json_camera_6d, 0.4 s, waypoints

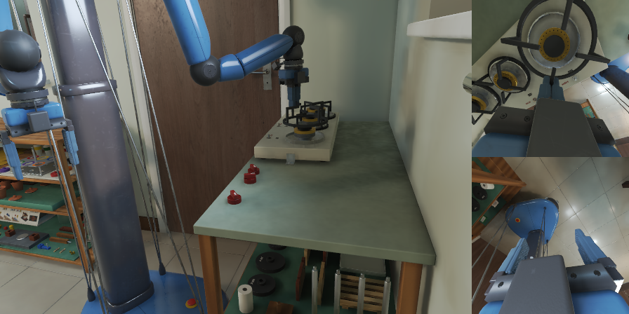R -387 17 681, 7 94 32, -73 27 -63, 94. L 206 -187 1176, 7 94 32, -90 20 -39, 6. Base. Camera 384, -7 -94 -32
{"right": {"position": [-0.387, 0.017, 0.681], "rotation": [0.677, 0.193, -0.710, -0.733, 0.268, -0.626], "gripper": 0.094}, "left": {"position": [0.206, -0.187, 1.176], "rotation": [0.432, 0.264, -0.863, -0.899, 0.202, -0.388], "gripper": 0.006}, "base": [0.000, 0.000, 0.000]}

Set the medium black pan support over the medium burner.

{"right": {"position": [-0.387, 0.017, 0.680], "rotation": [0.677, 0.193, -0.710, -0.733, 0.268, -0.626], "gripper": 0.094}, "left": {"position": [0.206, -0.182, 1.184], "rotation": [0.432, 0.260, -0.864, -0.899, 0.204, -0.388], "gripper": 0.000}, "base": [0.000, 0.000, 0.000]}
